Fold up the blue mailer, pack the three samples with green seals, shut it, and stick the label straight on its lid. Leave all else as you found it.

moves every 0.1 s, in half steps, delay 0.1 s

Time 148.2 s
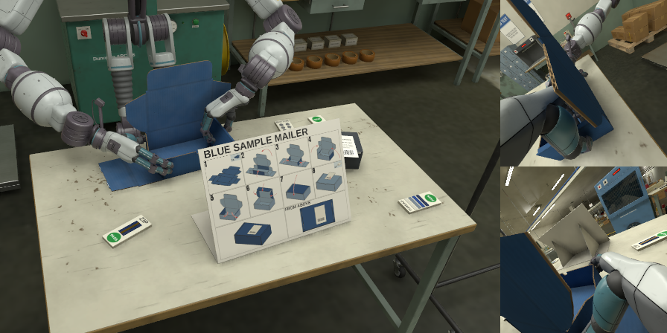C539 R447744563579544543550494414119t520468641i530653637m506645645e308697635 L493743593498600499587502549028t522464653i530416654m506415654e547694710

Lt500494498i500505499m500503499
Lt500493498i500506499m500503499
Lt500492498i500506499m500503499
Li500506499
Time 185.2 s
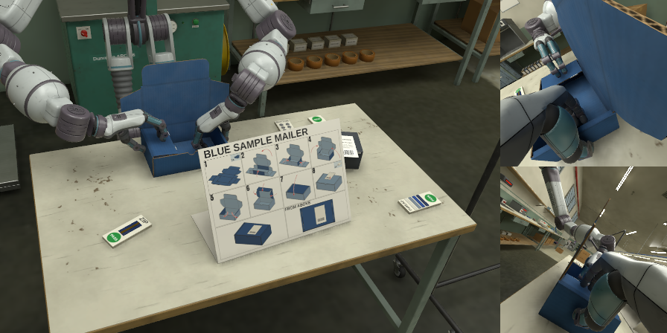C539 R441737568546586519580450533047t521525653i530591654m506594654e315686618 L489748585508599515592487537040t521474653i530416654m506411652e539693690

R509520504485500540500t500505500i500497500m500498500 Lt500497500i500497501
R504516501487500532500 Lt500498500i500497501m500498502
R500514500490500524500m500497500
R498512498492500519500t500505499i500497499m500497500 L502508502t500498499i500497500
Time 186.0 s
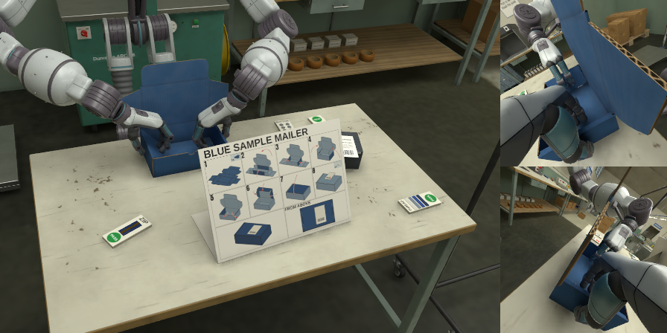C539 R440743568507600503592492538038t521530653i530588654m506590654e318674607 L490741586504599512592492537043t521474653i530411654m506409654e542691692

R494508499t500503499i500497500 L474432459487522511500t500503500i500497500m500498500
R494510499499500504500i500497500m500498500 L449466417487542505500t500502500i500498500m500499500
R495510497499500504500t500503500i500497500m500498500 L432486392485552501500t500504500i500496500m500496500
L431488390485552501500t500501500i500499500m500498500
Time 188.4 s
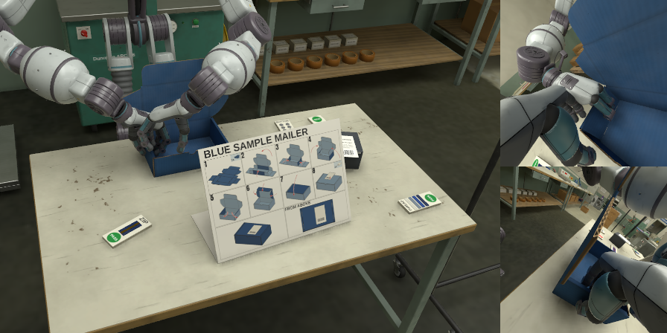C539 R439744567502600500593498538018t522541652i530578654m505579654e318673606 L456727552496600492599503486066t521485653i530399655m506399654e514681654

hold
Rt502520494i500486496
Rt502521493i500485495m500493497 Li500499500
hold
Rt502523492i499484495m500492497
hold
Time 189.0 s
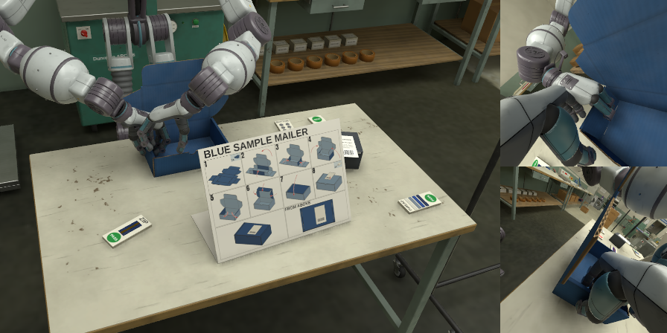C539 R439744567502600500593498538017t522541652i530578654m506579654e318673607 L455727552495600492599503486066t521485653i530399655m506399654e514681654

Rt503525491i500483494 Li500499500
hold
Rt503526491i500482494m500491497
Rt503527490
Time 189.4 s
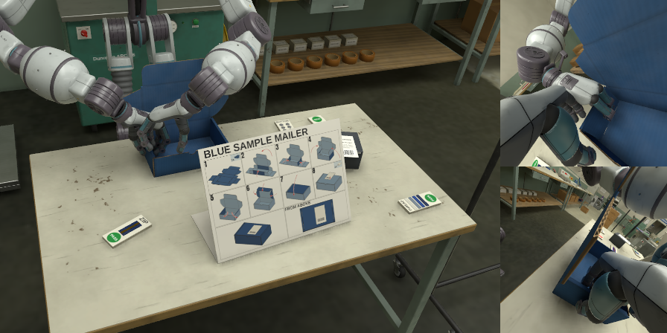C539 R439744567502600500593498538016t522541652i530577654m506578654e318673607 L455727552495600492599503486066t521485653i530399655m506399654e514681654

hold
hold
R502500498
hold
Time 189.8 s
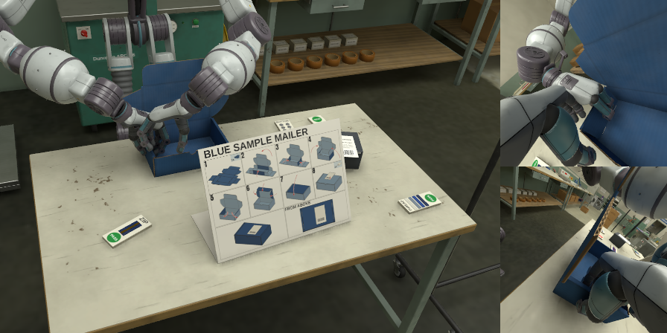C539 R439744567502600500593498538012t522543652i530575654m505576653e318673607 L455727552495600492599503486066t521485653i530399655m506399654e514681654

Rt503526490i499482494m501492497 L502500502
hold
Le516488500
Rt503523491i500484494m500493498 Le528474496
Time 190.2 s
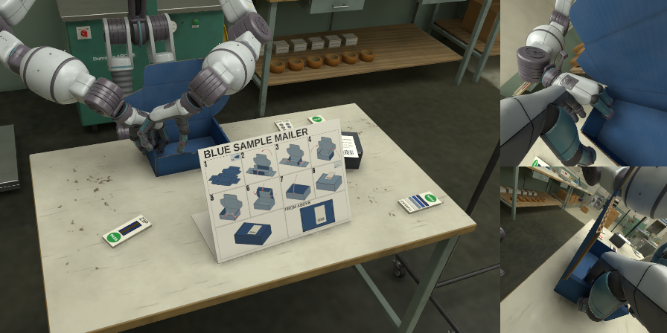C539 R439744567502600500593498538004t521548651i529572653m506573652e318673607 L455727552496600492599503486066t521485653i530399655m506399654e514681654

Le532466495
Le530466495
Rt503524491i499483494m501492497 Le524472495
hold
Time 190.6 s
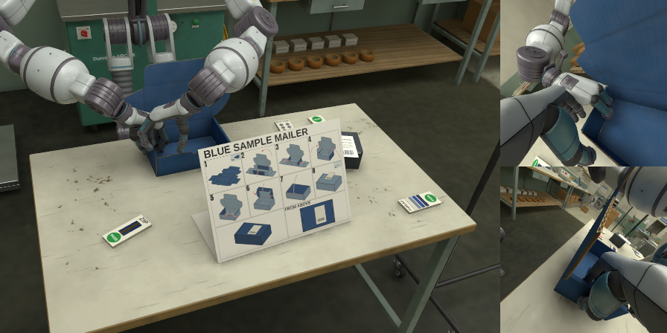C539 R439744567502600500593498538004t522548651i530571653m506573653e318673606 L456727552496600492599503486066t521485653i530399655m506399654e519675652

hold
Li501499500
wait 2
Rt503521491i500485494m500493497 L504508501500498500500
Rt502516494i500488496m500495498 L510518502498496500500
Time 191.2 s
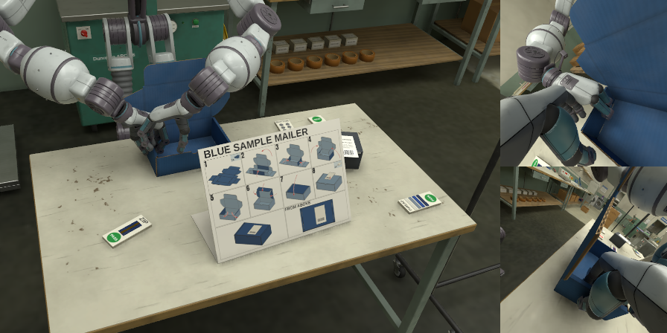C539 R439744567502600500593498538003t521548652i530571654m507573653e318673606 L456727552496600492599503486066t521485653i530399655m506399654e521673652

Rt501512495i500491496m500496498 L512532503
Rt501510497i499492497m500497499 L512538503
Rt501508497i499494497 L513538505
Rt501507498i500494498m500497499 L515546507
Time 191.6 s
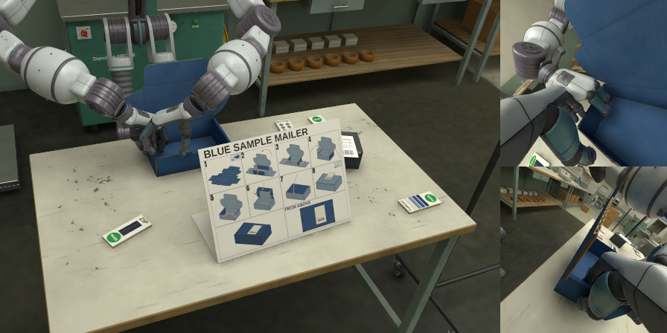C539 R439744567501600500593499538005t522547652i530572654m506573654e319673606 L457730552495599491599504488067t521485653i530397654m506399654e521675654

Rt501506498i500495498m500498499 L513546505i501503500
Li502505500
Rt501505499 L505540503i503507501
Ri500495499 L505534503i503508502
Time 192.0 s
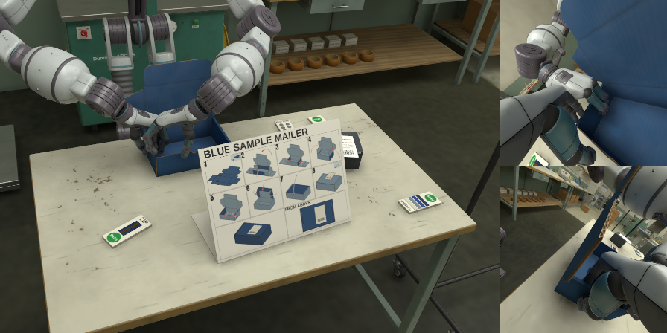C539 R439745568501600501593499538005t521547652i530572654m506573654e319673606 L458732553490599491599509488068t521485653i528394653m506399654e521676655

Rt502505499m500497499 L505508503i503508502
L505482503i503509502e517480496
L506480501i503509501
L502480498
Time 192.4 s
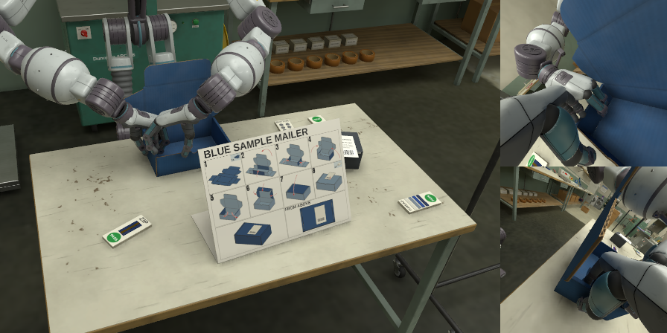C539 R439745568501600501593499538005t521546652i530572654m506573654e319674606 L459731553493599492599506489065t521485653i531400655m506399654e523676655

Rt501506498
Li500499499
L500500500i499497499
Li499496499
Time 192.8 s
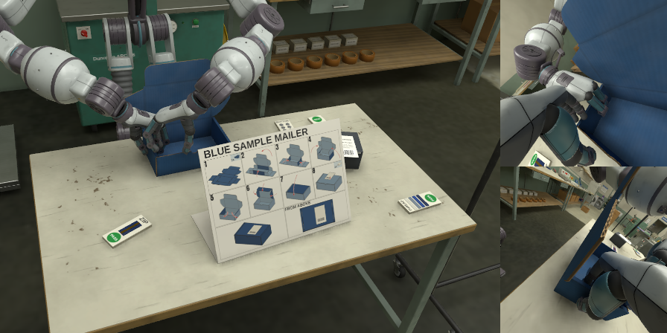C539 R439744567501600500593499538006t522546652i530572654m506573654e319673606 L459728553496600491599503488063t521485653i532405655m506399654e524674655

Rt502514496i500490497m500495498 Li499496500
Rt503524491i499484494m500491497 Li499496500
Rt504527489i499482493m500490496 Li500496500
Rt504527488i499481492
Rm501490495 Li500497500
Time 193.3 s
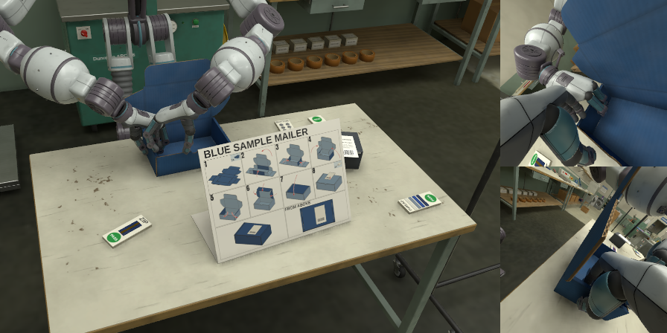C539 R439744567502600500593498538004t521547652i529571654m506572654e319673606 L460728553496600491599503488065t521485653i530400654m506399654e524674655

hold
Rt504527489
Rt503521492i500485494m500492496 L498500500
Rt502517494i500488495m500493497 L495500497502498500500
Rt502514496i500490497m500494498 L493504494502496500500
Rt502512496i499492497m500495498 L497512497
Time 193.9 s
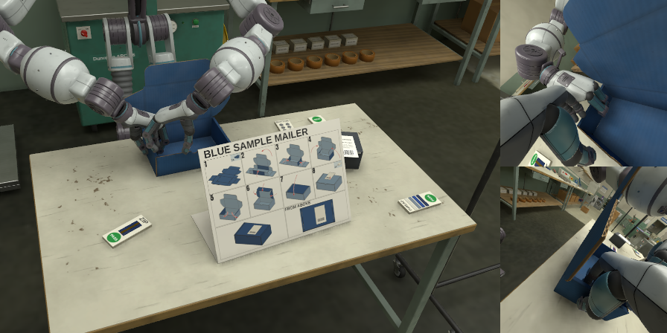C539 R439744567502600500593498538004t521547652i530571654m506572654e319673606 L459728553496600492599503489066t521485653i530398654m506399654e523674654

Rt502511497i499493498m500496499 L502522500i500501500
Rt501510497m500496498 L503528503
Rt501509497i500494498 L503528503
Rt501509497 L507536504i500501500
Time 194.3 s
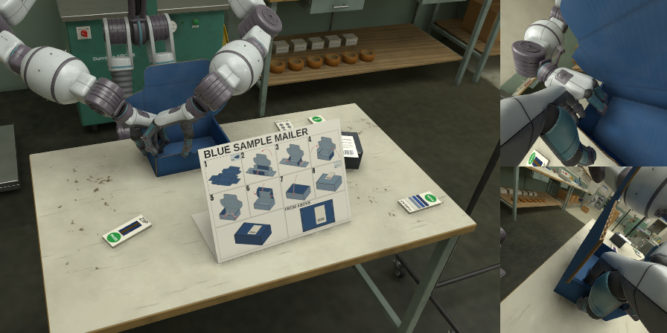C539 R439744567501600501593499538005t521546653i529571654m506572654e319673606 L459731553495600492599504490066t521485653i530398654m506399654e522675654

Rt501504499i500497499m500498499 L508540502
Rt501500500i499500500m500500501 Li501502501
Ri500501500m500501500 Lm501500501
Rt501500500i500501500m500501500
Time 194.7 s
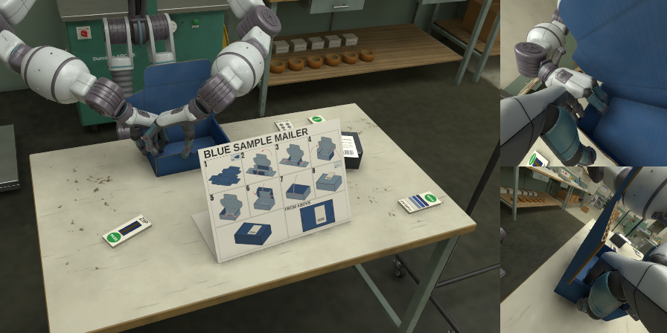C539 R439744568501600501593499538007t521545653i529572655m506573655e319673606 L459732553491599491599508490067t521485653i529397654m505398654e521676655

Rt501500500i500501500m500502500 Li501503501
Rt500499500i500502500m500502500
Rt500496500i500504500m500504500 Li501504502
Rt500495500m500503500 Lm501500502
hold
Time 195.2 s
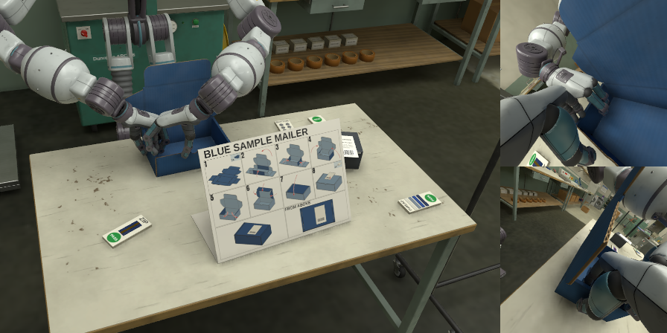C539 R439744568501600501593499538011t521543653i529574655m506575654e319673606 L459732553490599491599509490066t521485653i529398654m506399654e522676655

Li502504501
Ri500501500 L504538501i502504500
Li502504500
hold
Li502504500
Lm500499500
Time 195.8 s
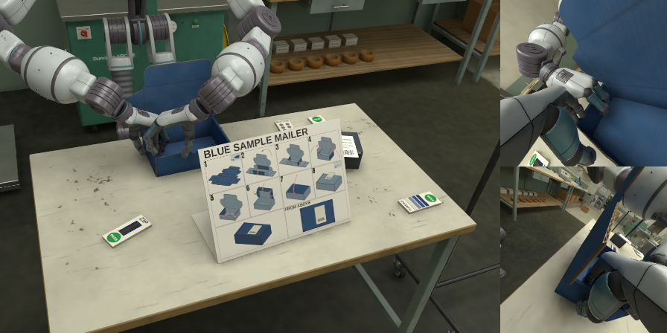C539 R439744568501600501593499538018t521539653i529577655m506577655e319673606 L459732553490599491599509490066t521485653i529398655m506399654e522676655

hold
Rt500503500i500497500m500496500 L504526501
Rt500505500i500495500m500495500 L502506500
Rm500495500 L498490498m500499501
Rt500504500i500495500m500495500 L493480494i500500499
Rt500504500i500495500m500494500 L491484496i499497500
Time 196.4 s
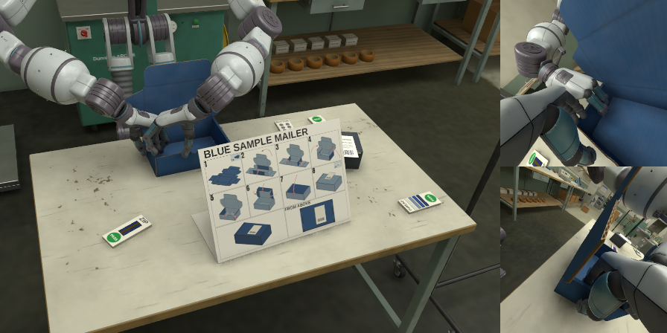C539 R439744567501600501593499538010t521543653i529573655m506573655e319673606 L459731553494599492599506490065t521485653i531402655m506398655e522676655

Rt500499500i500495500m500499500 L494502501m500501500
Rt500502499i500499499m500498499 L500522502m500501499
Rt501506498i500498499m500498498 L502530500
Rt501511497i500496498m500497498 L504532501
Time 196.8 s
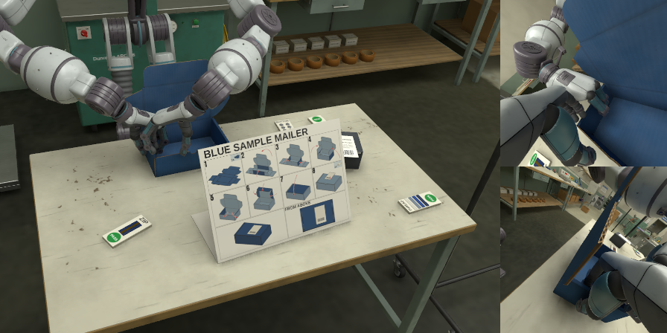C539 R439744567501600501593499538007t521542654i529569655m506571655e319673606 L458730552496600492599503490066t521485653i530399655m506399655e521675654

Rt501512497i500495498m500496498 L507536504
Rt500505498i500497499m500498499 L505540503i499500500e501508504
Rt500499500i500501500m500500501 L505540503
Rt501498500m500501500
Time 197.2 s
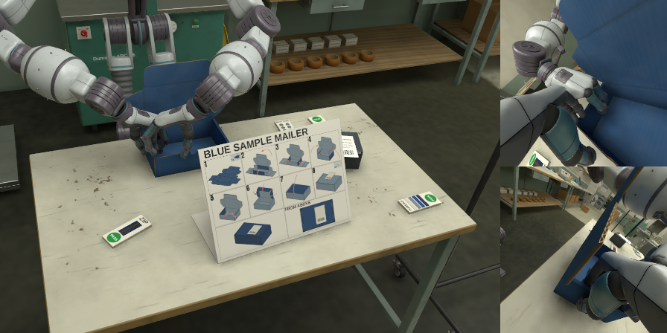C539 R439744567501600500593499538005t521544653i529570654m505570654e319673606 L458731552493599491599506489066t521485653i529398654m506399654e521675654

Ri500502500 Li501501501
Rt501499500m500502500 Lm500500501
Rt500498500i500502500m500502500 Li502502501
Rt500495500i500505500m500506500
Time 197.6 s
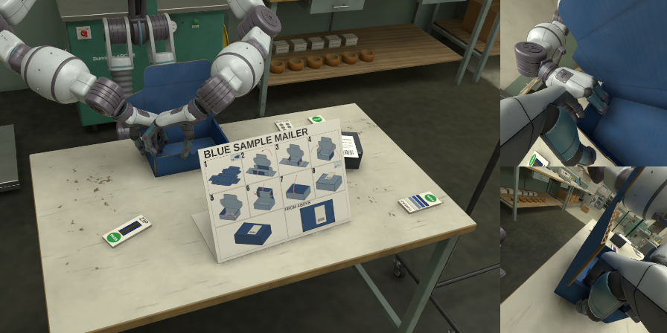C539 R439744568501600501593499538009t521541653i529571654m505571655e319673606 L458732553491599491599508490066t521485653i529398654m506399654e522676655

Rt500496500i500506500m500506500 Lm501500502
Rt500499500 Lm501499504
hold
Li500498500m501499505
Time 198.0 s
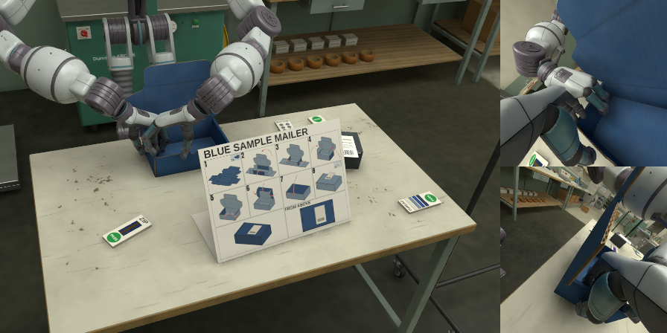C539 R439744568501600501593499538019t521537653i530577654m505578655e319673606 L458732552492599491599507489065t521485653i531401655m506399652e522676655

hold
Lm501498505
Li499498500m501498505
Li499498500
Li499498500
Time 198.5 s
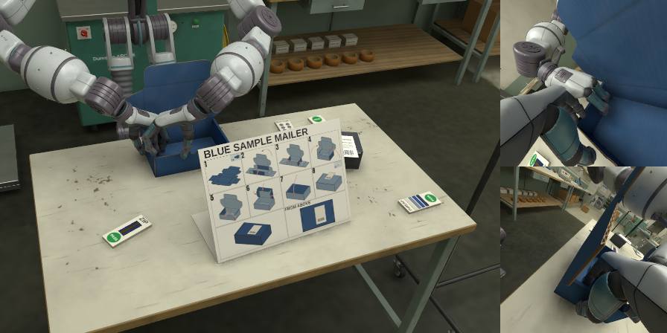C539 R439744568501600501593499538019t521538653i530578654m505578655e319673606 L458732552492599490599507490065t521485653i530400655m506399654e522676655

Rt500505500i500497500m501496500 L502526500
Rt500506500i500496500m501494500 L500506498m500497504
Rt500506500i500496500 L502492498
Rt500501499i500496500m500494499 L506484501
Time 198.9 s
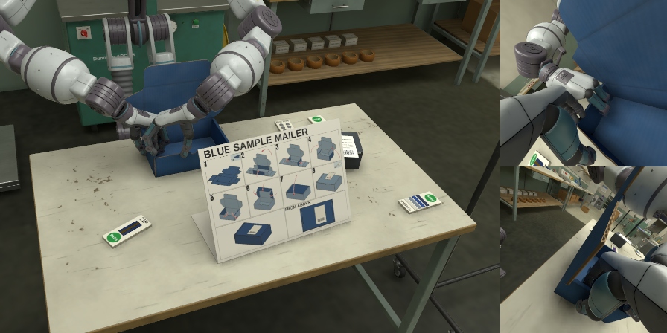C539 R439744568501600501593499538011t521542654i530575654m506574655e319674606 L458731552493599491599506490066t521485653i530398655m506399656e522676655

Rt500500499i500496500m500494499 L507488504i500501500m500497501
Rt500499500i500496500m500499500 L505502503m500501498
Rt500499500i500495500 L501520504m500502497
Ri500495500 L502530502
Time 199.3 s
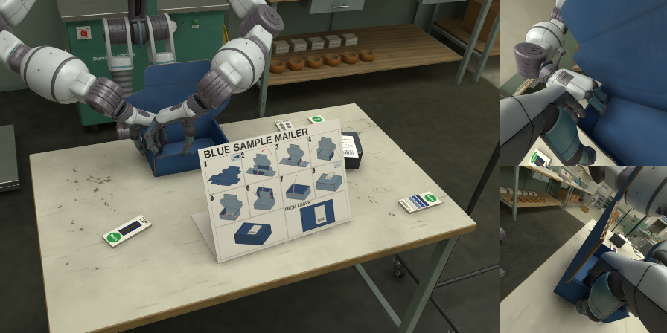C539 R439744567501600501593499538008t521541653i529570655m506570655e319673606 L460729553496600492599503490067t521485653i530399655m506397657e523674655

Rt500502500i500499500m500499500 L504532501
Rt501506499i500499499m500498499 L505532503
Rt500503499m500499499 L505530505m499498500
Rt500499500i500499500m500501500 L502524502
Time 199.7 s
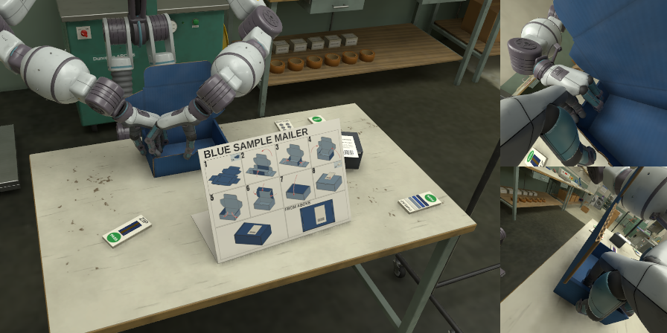C539 R439744567501600501593499538007t521542653i530569655m506570654e319673606 L461735553495600492599504490065t520485653i530399655m506400654e522676655

Ri500500501m500502501 Lt501500500
Rt500499500i500501500m500503501 Lt502500500m499497501
Rt500499500i500502500
Rt500498500i500502500m500502500
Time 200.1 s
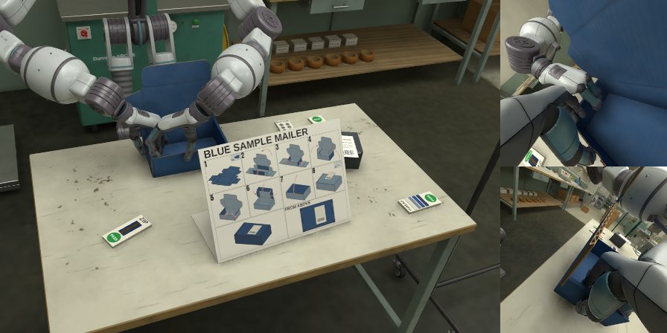C539 R439744567501600501593499538011t521539654i530569655m506572655e319673606 L461735553495600492599504489066t521486653i530399655m506399654e522677656

Rt500495500i500506500m500505500
Rt500491500i500511500m500509500
Rt500490500i500513500m500511500
Rt500495500 Lm500499500
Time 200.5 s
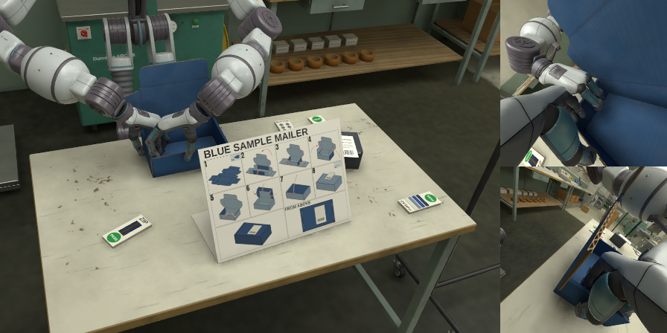C539 R439744567501600501593499538025t521533654i530578655m506579655e319673606 L461735553495599492599504489066t521486653i530399655m505398655e522677656

Rt500500499
Rt500503500 Lt501499500
Rt500502500
Lm501500501
hold
hold
Lm500501500
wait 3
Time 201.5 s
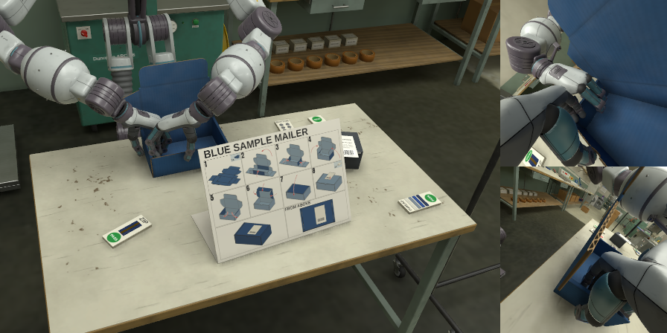C539 R439744567501600501593499538033t521531653i530585655m506585655e319673606 L461735553494599491599505490066t522485653i530399655m506398655e522677656

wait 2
L498498500
L496478499
L495460497
L495456497t499500500e510476492
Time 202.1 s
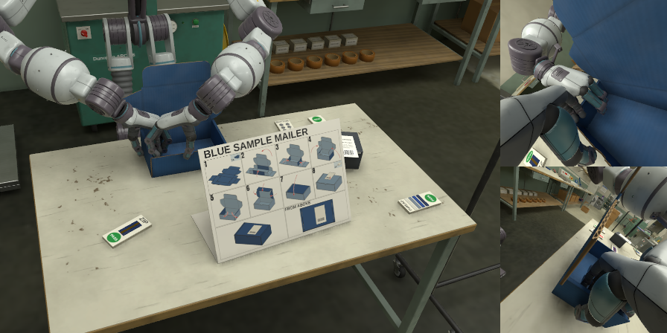C539 R439744567501600501593499538033t521531653i530585655m506585655e319673606 L460732553495600492599504490065t522485653i530399655m506399655e522677656

L496472499
hold
L500500500
hold
